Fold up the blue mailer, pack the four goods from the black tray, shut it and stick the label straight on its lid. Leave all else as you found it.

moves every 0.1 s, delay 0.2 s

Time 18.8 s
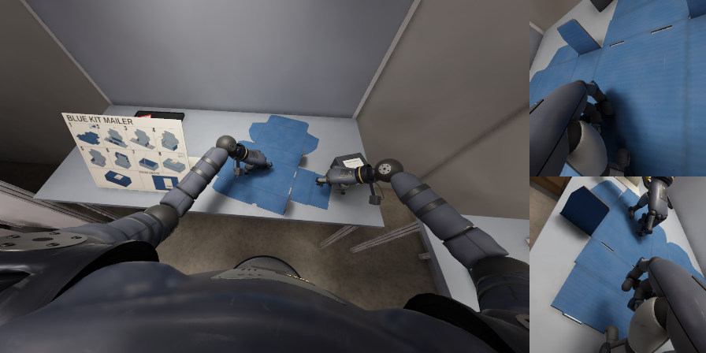C559 R565660332491600503407490535031t516515607i516578607m506544574r490540566l478539560e618600252 L494667359500600500403500474031t515485607i516421607m506457574r490460566l479461560e429619289

R500501501
hold
R500502501
R499508503500499500500
R498515505 Lt499501500
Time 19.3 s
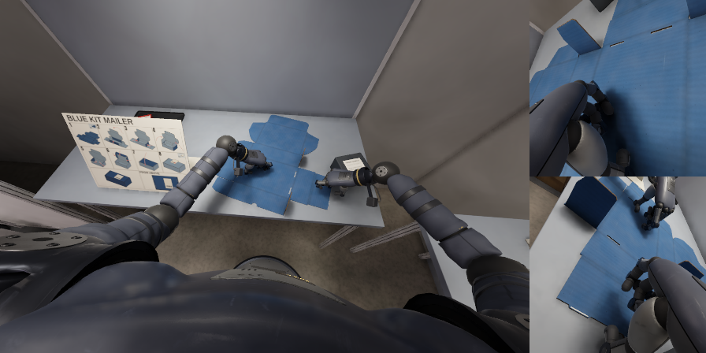C559 R565662332492600503407491535031t516515607i516578607m506544574r490540566l478539560e618600252 L494667359500600500403500474031t515485607i516421607m506457574r490460566l479461560e429619289

R497514505
R498509503
R497504502
R496502502
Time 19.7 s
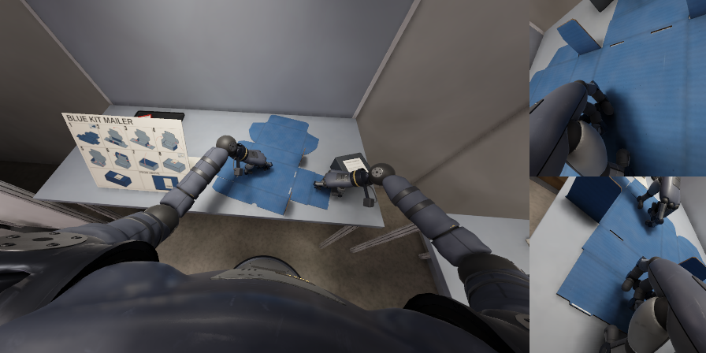C559 R565666333492600503407491535031t516515607i516578607m506544574r490540566l478539560e615602253 L494667359500600500403500474031t515485607i516421607m506457574r490460566l479461560e429619289

R495501502 Lt500500501
R495500502t499500500
R496497502499500499500
R497494502499500497500
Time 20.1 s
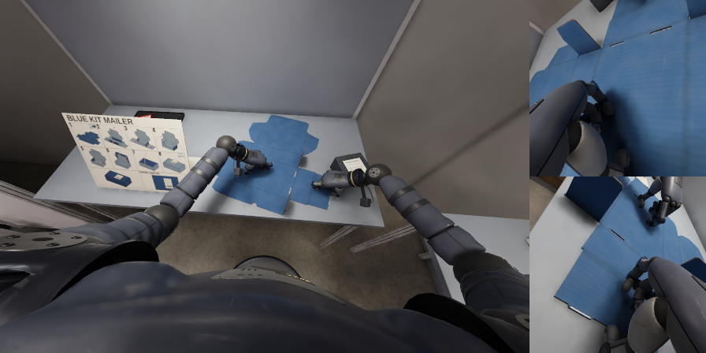C559 R563667334492600503407492535031t516515607i516578607m506544574r490540566l478539560e614603254 L494667359500600500403500474031t515485607i516421607m506457574r490460566l479461560e429619289

R496491502499500495500
R496489502498500494500t500502499
R494487503497499494500
R492486504497500493500t500503499
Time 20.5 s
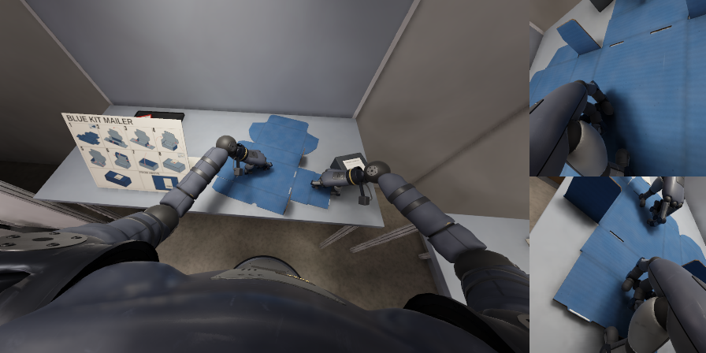C559 R563664334498600502406497535033t516514608i516578607m506544574r490540566l478539560e615601256 L494667359500600500403500474030t515484607i516421607m506457574r490460566l479461560e429619289

R489486504497500492500t499504498
R487486505497500492500
R485487506497500492500 Lt501501501
R485490506497500492500t499504498
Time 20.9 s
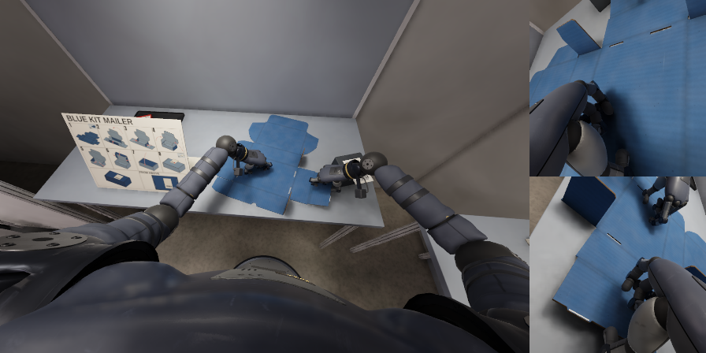C559 R561659335509600497407509535032t516514608i516578607m506544574r490540566l478539560e614599262 L494667359499600501403500474030t514484607i516421607m506457574r490460566l479461560e429619289

R493498502499500499500
R504507498502500506500
R510513496503499509500t499503498 Lt502501501
R510514497503499510500
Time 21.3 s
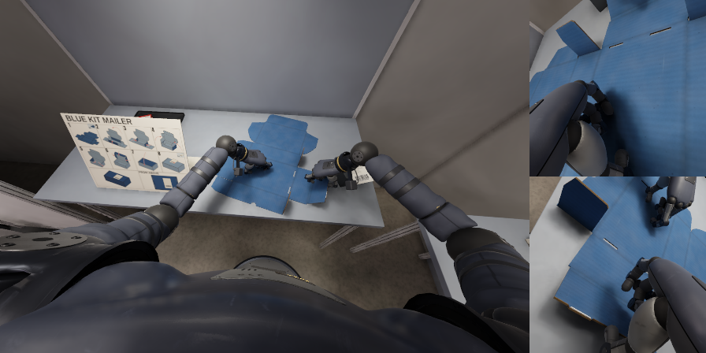C559 R558655336516599495408517534031t516515607i516578607m506544574r490540566l478539560e613599265 L494667359500600501403500474030t514484607i516421607m506457574r490460566l479461560e429619289

R508510497503500511500
R509505497504500512500
R511499497504500512500
R513495497504500510500t500498501
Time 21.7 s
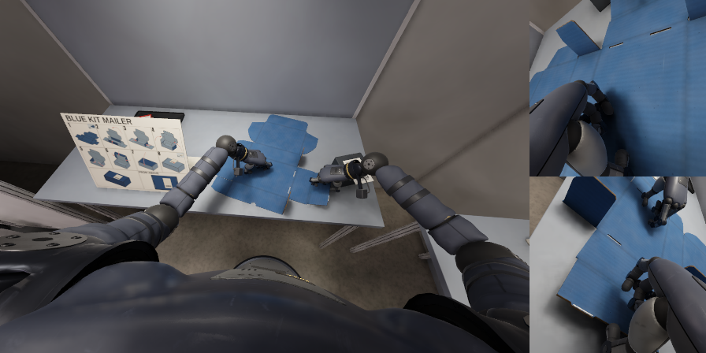C559 R562660334502600499406502534028t515518606i516578607m506544574r490540566l478539560e616600258 L494667359500600501403500474030t514484607i516421607m506457574r490460566l479461560e429619289

R508496498503500506500t501497501 Lt502501501
hold
hold
Rt500499500
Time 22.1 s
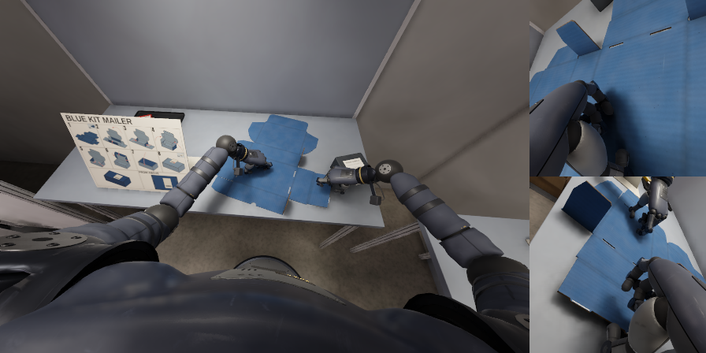C559 R565659333487599505407486534029t516517607i516578607m506544574r490540566l478539560e618600252 L494667359500600501403500474030t514484607i516421607m506457574r490460566l479461560e429619289

hold
R501500500
R499505501500500501500 L501505498
R496512502501500503500e496504502 L503506498
R495516503501500504500
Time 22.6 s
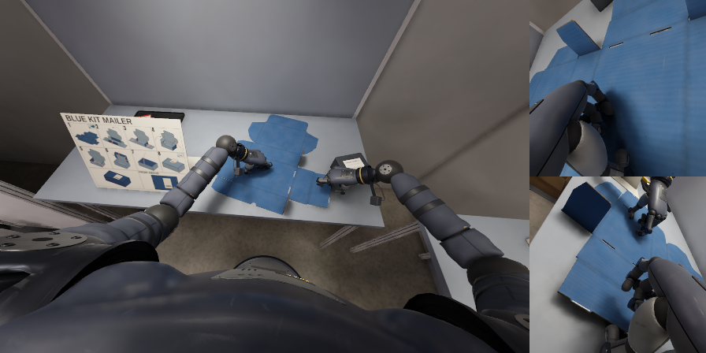C559 R566659333487599505407486534030t516516607i516578607m506544574r490540566l478539560e618600251 L494667359500600501403500474030t514484607i516421607m506457574r490460566l479461560e429619289

R496515503501500505500 L503507497t502501501
R493510504501500505500
R486502506502500504500
R481494508501500503500
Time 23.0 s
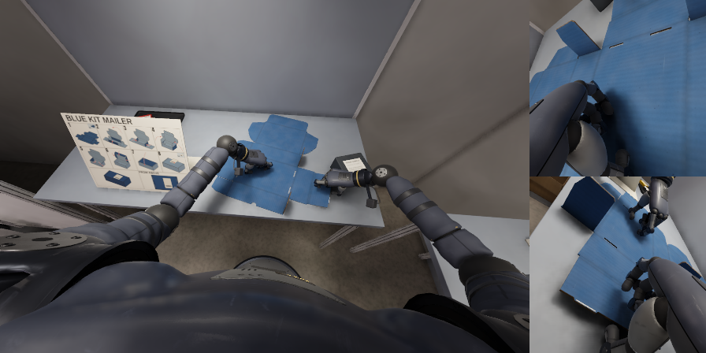C559 R564665334482598507408481534031t516516607i516578607m506544574r490540566l478539560e616603252 L495667359500600501403500474031t514485607i516421607m506457574r490460566l479461560e430619289

R477486509
R478484509
R479488508
R479488507500500498500 Lt503500501
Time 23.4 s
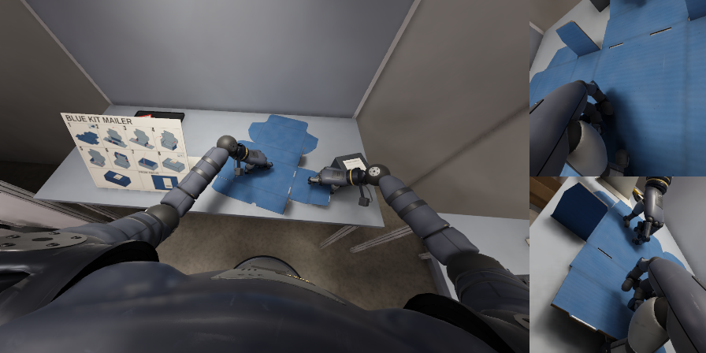C559 R556662337477597508409476533031t516515607i516578607m506544574r490540566l478539560e613605255 L495667359499600501403500474031t514485607i516421607m506457574r490460566l479461560e430619289

R479480508498500495500 L501507498
R478475508496500491500
R474474510495500487500
R470478512494500485500t499501500
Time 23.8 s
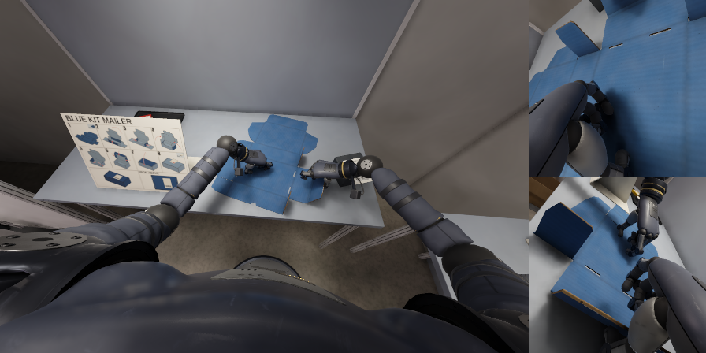C559 R548655339481598507408480533031t516515607i516578607m506544574r490540566l478539560e611604260 L494667359499600501403500474031t514485607i516421607m506457574r490460566l479461560e429619289

R466483513494500484500 Lt502500501
R465489513494500483500t499502500 Li500501501
R465495513494500483500
R482499508497500489500
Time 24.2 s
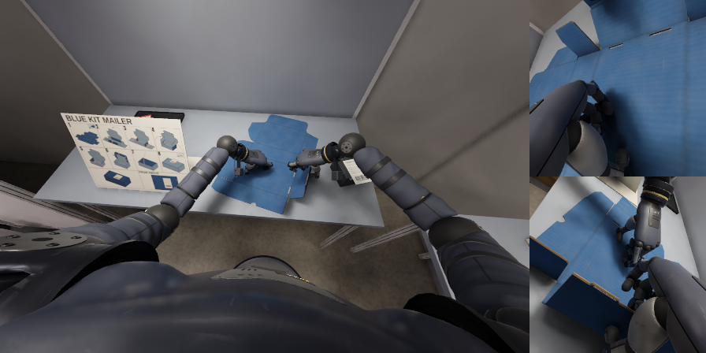C559 R537646344502600499406502534031t516515607i516578607m506544574r490540566l478539560e605599275 L495667359499600501403500474030t515484607i516421607m506457574r490460566l479461560e429619289

R511502497500500499500
R533502489503501507500t500501499 Lt501501501
R540502487504500512500
R538498488504500513500 L501498498
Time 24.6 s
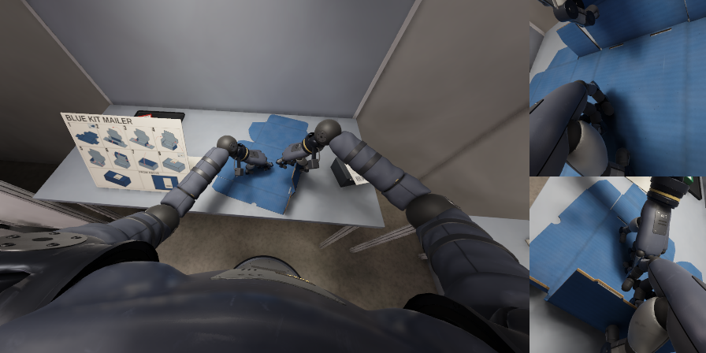C559 R534644345515599495407516534030t515516607i516578607m506544574r490540566l478539560e603597279 L495667359500600501403500474029t515484607i516422608m506457574r490460566l479461560e430619288

R534491489504500513500 L500482498t501501501
R524480492504500512500t501499500 L499463500
R512468495503500509500 L500452500t500500499
R501467508501500505500t500499500e505488506 L502451497500501500500i500499499
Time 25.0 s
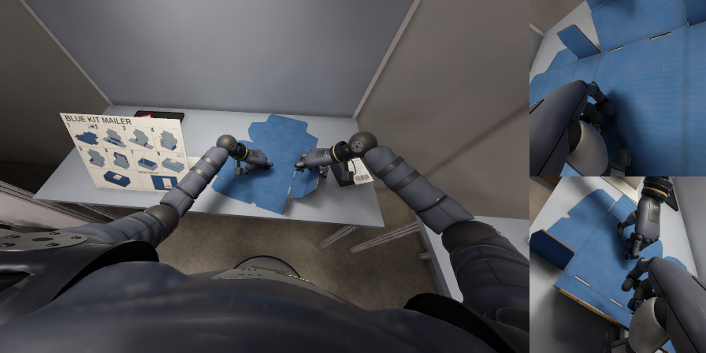C559 R548641339496600502406495534029t515517607i516578607m506544574r490540566l478539560e615596264 L495662358500600500403500474030t516485608i516422608m506457574r490460566l479461560e428618289

R495476528500500501500 L505452494500503500500
R492488543499500498500 L511461487499507500500
R490496550498500496500t500499500 L519475477499512500500
R490500551498500494500 L526487469499516500500
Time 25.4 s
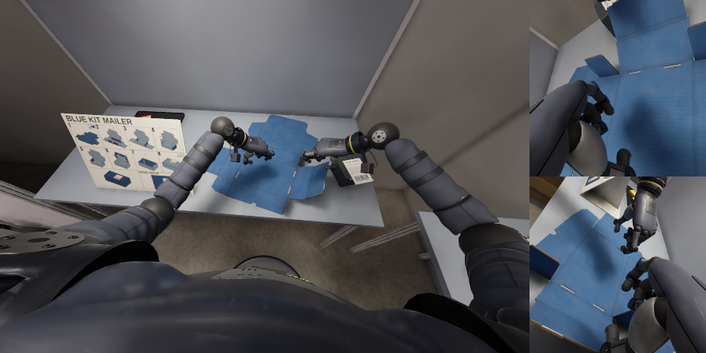C559 R548630347490599504407489534030t516516607i516578607m506544574r490540566l478539560e612593273 L496641356500600501403500478031t516485607i516421607m506457574r490460566l479461560e427615294

R491502550499500494500 L528496465500517500500
R492510545499500495500 L529502465500517500500
R493523535499500496500 L528504465499517500500
R496532523 L528503466499518500500e518505498
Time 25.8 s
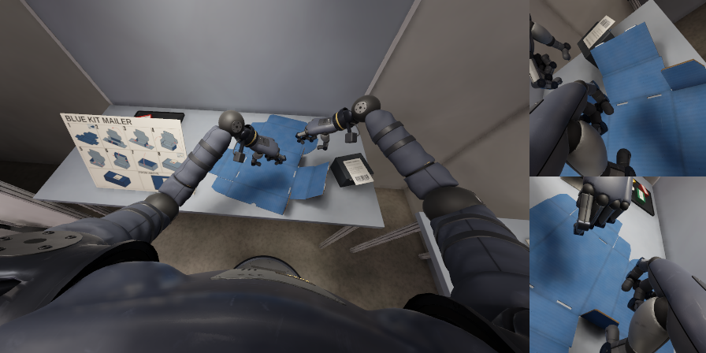C559 R545630366496600501406496534031t516516607i516578607m506544574r490540566l478539560e600589288 L506636344500600500400500498031t516485607i516421607m506457574r490460566l479461560e430615295

R499534510 L528504465500518500500
R501525502501500499500 L525509469500515500500
R501512499 L518517478500510500500
L510518487500506499500
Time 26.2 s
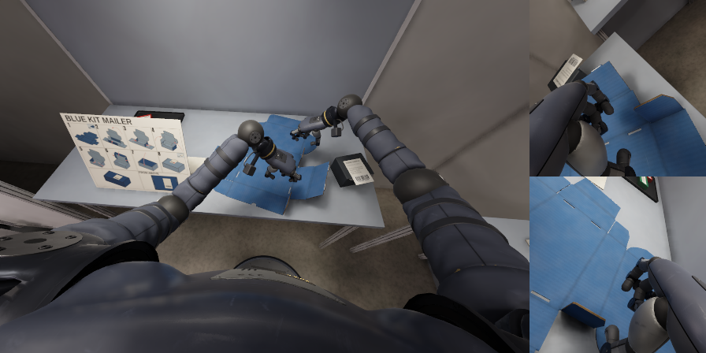C559 R543643376499600499406500534031t516516607i516578607m506544574r490540566l478539560e586589296 L520638327500600500404500527031t516485607i516421607m506457574r490460566l479461560e439618293

L503510495
hold
R500500500
hold
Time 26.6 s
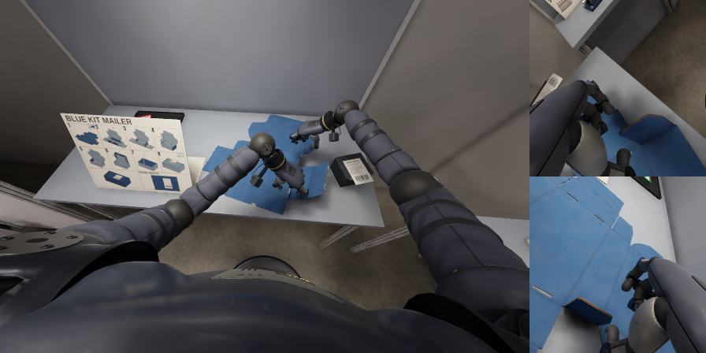C559 R543644377500600500406500534031t516516607i516578607m506544574r490540566l478539560e586589296 L523644322500600500406500534031t516485607i516421607m506457574r490460566l479461560e440619292

R500502500t501505499i501495500 L500502500t500495499i500505500
R500507501 L501507501e498499502
R500513501i500495500 L501513501i501505500e494497504
R500517501t500504500i500495500 L500517501t501496500i501505500e493498503
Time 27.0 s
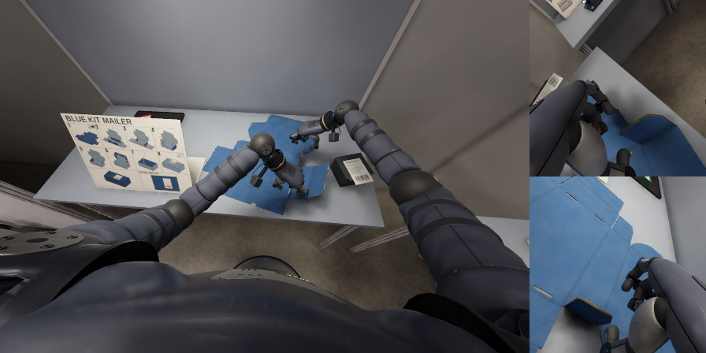C559 R543645377500600500406500534027t516518607i517576608m506544574r490540566l478539560e586590296 L523644323500600500406500534027t516482607i516424607m506457574r490460566l479461560e439619292

R500518500i500495500 L500519500i501505500
R500517499i500495500 L500518500i500505500
R500514500i500495500 L500514500t500498500i500505500
R500510500t501503500i501495500 L500510500t500497500i500504500
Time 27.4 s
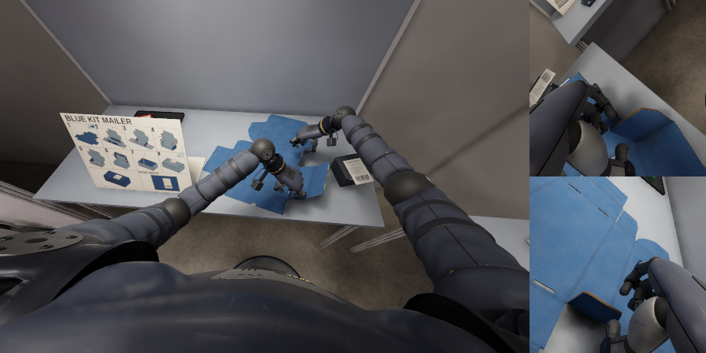C559 R543651377500600500406500534020t516522606i517570608m506544574r490540566l478539560e583591296 L524651323500600500406500534020t517478606i517429607m506457574r490460566l479461560e437618292

R500507500t501503500i501495500 L499508499t500497500i500505500
R500504500t501504500i501495500 L500504499t501497500i501505500
R500502500t500504500i500495500 L500502500t501497500i501505500
Rt500504500i500495500 L500501500t501496500i501505500
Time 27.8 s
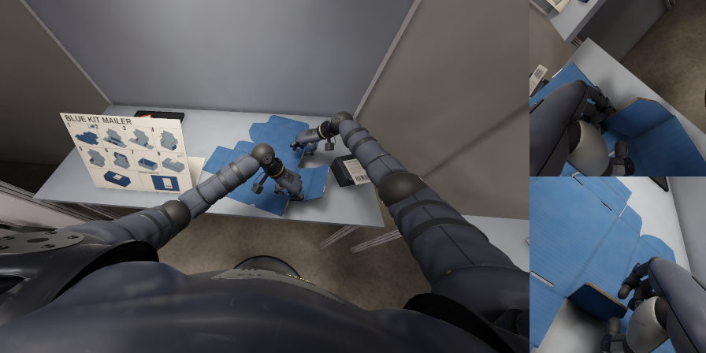C559 R543656377500600500406500534014t517525606i518565608m506544574r490540566l478539560e581592296 L523655323500600500406500534014t517475606i517435607m506457574r490460566l479461560e437619291

Rt500504500i500495500 L500501500t500496500i500505500
R499500500t500504500i500495500 Lt500496500i500505500
Rt500504500i500495500 Lt500496500i500505500
R500501499t500504500i501495500 Lt500496500i500499500
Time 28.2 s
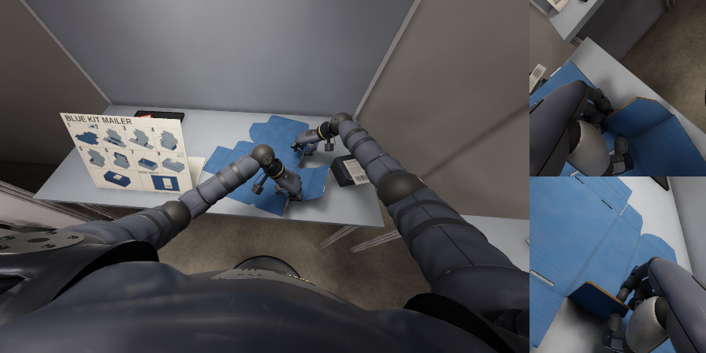C559 R543657377500600500406500534007t517530607i518559608m506544574r490540566l478539560e581592296 L523656323500600500406500534007t518471607i518441608m506457574r490460566l479461560e437619291

Rt500504500i500495500 Lt500496500
Rt500504500i500496500 Lt500496500
Rt500504500 L502501498t500496500
R501500498500499500500t500501499i500498499 L504501496500499500500t500497500
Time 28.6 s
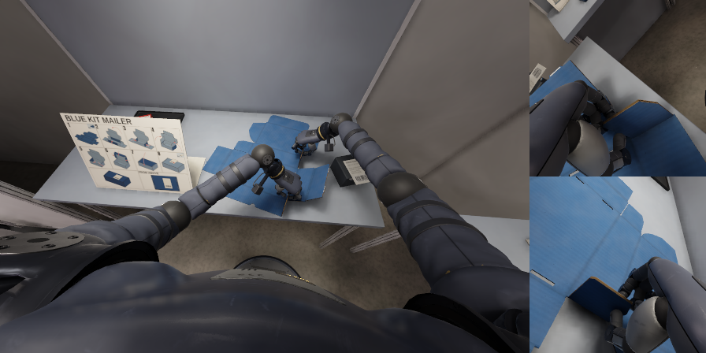C559 R543657377500600500406500534000t517534607i519553608m506544574r490540566l478539560e581592296 L523656323500600500406500534001t518466607i518442608m506457574r490460566l479461560e437619291

R504500494500497500500t501504497i501494496m500500498r500500498l501500498 L508500493500497500500t500497500
R506500490500495500500t501508494i502490493m500500497r500500497 L514499488500495500500
R508500488500494500500t501510494i502489493m500500497l501500497 L520500484500494500500t500497499
R509499485500493500500t501512494i502489493m500500497r500500497 L524500481500493500500t500496499
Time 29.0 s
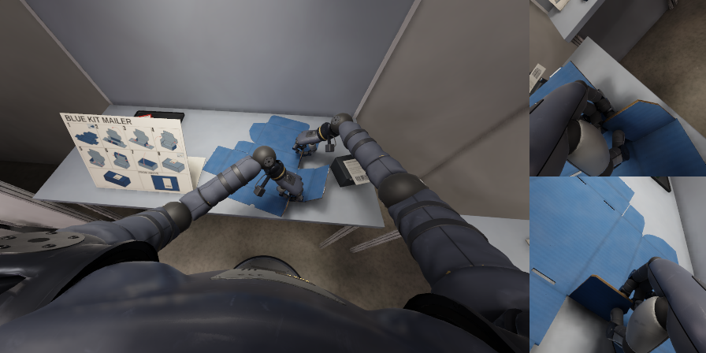C559 R544657375500600500405500531000t518536606i519551608m506543573r490540565l479539559e583593295 L526657321500600500405500531000t518462607i518441608m506456574r490460566l479461560e439620289

R511500482500492500500m500500497r500500497l501500498 L525500479500492500500
R511500481500491500500i502489492m500500497r500500497l500500498 L527499478500492500500t500500499i500502499
R510500481500491500500m500500497r500500497l500500498e516501491 L527499478500491500500t501496497i501507497m500500498r500500498l500499498
R509500482499492500500 L526500479500491500500t501492495i502510495m500500497r500500497l501500497
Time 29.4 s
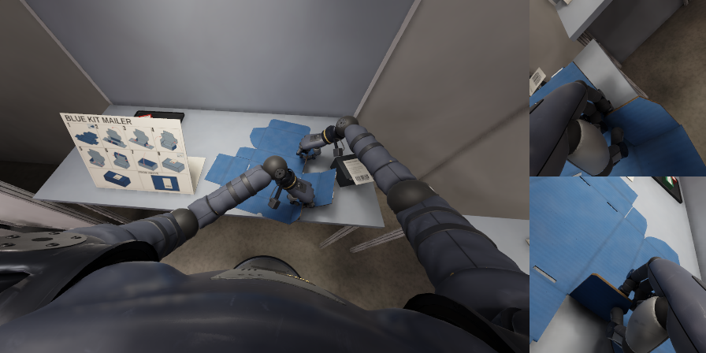C559 R548657369500600500403500522000t518537606i520550608m506544570r490540562l479539556e587595292 L535657313500600500402500522000t518458606i518441608m506456574r490460566l479461560e444623285

R508500484499493500500m500500497r500501497l500501498 L523500481500493500500t501490494i502510495m500500497l501500497
R507500486500493500500 L520500484500494500500m500500497r500500497l501499497
R505500489500495500500m500500497r500501498l500501498 L515500487500495500500i502510495m500500497r500500497l501500498
R503500493500497500500 L509500491500497500500m500500497l500500498
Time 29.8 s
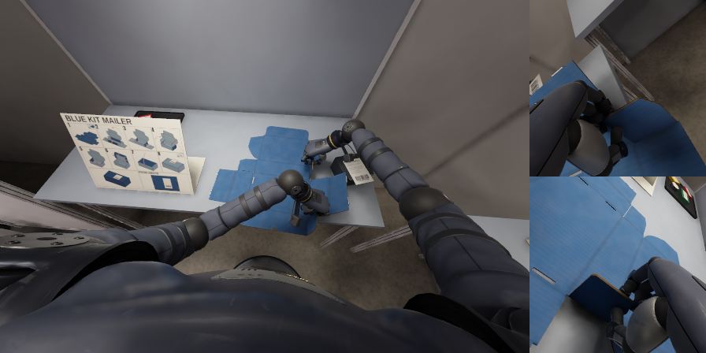C559 R552657362500600500401500510000t518537606i519550608m506544566r490540559l479540554e593595288 L546656305500600500400500510000t518458605i519444607m506456571r490460563l479461557e452625280

R502500496500498500500m500501498r500501498l500501498 L505500496t501490494m500500497r500500497l500500498
L502500498500499499500
Lt501489494m500500497r500499497l500499498
Rr499501500
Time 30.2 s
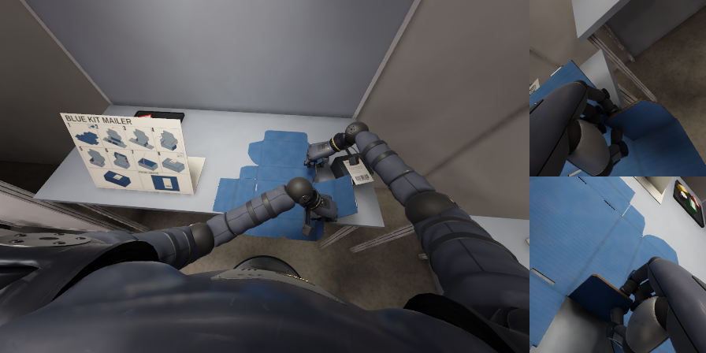C559 R553657358500600501400500505000t518537606i519551608m506544563r490541557l478541552e596596286 L551656301499600500400499504000t518458605i521444607m506456568r491460560l479460554e455626277

hold
Rt500506497i501494496r500501500 Lt500495497i499505497
R500499500t500500501i500499500r501499500 Lt500501500i500501500m500500501r500501501l500500501
Rt500498500i500501500 Lt500502500i500499500
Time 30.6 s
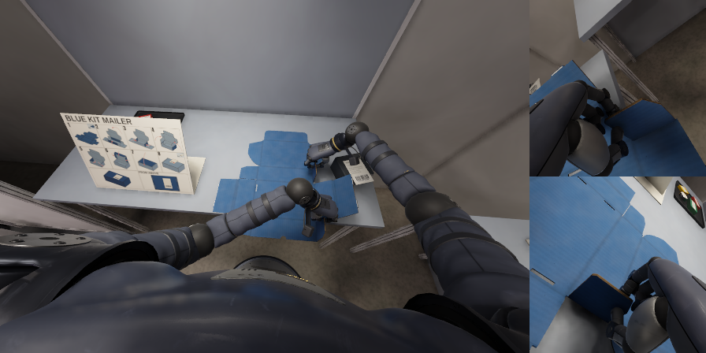C559 R554657358500600500400500504000t517537606i519551608m506545563r490542556l478541551e596596285 L551656300500600500400500503000t518458606i521444607m506456565r491459558l479460552e455626276

Rt500497500i500503501 Lt500503500i501497500
Rt500496500i499504500 Lt500504500i501496500
Rt500492500i499511500m500499503r500499502l500499501 Lt500509500i500492500m500500503r500500502l500500501
Rt499487501i498518499m500499506r499501504l500499503 Lt499516501i498485500m500500505r500500503l500500502
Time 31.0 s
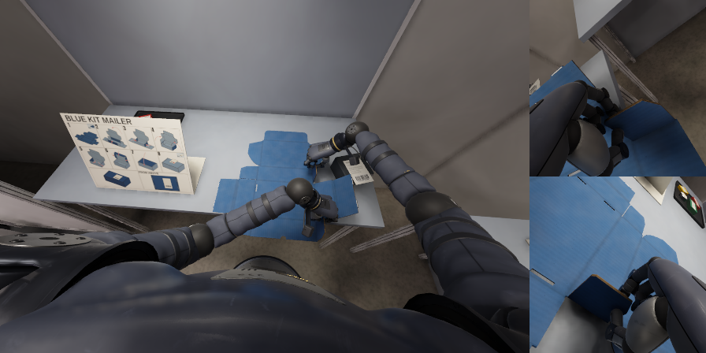C559 R553657358500600500400500504000t517534606i519553609m506545563r491541556l478541551e596596285 L551656300500600500400500504000t518460606i521442607m506456566r491460559l478460553e455626276

Rt497483505i497522499r499499505l501498506 Lt497520502i497482501m500500506r500501503
Rt498488502i498516499m500500506l500500504 Li497487500m500500505r500501503l500500502
Rt499494499m500500506r500498504l500500502 Lt499509500i497494499
Rr500499503l500500502 Li497498499m500500502r500500502l500500502
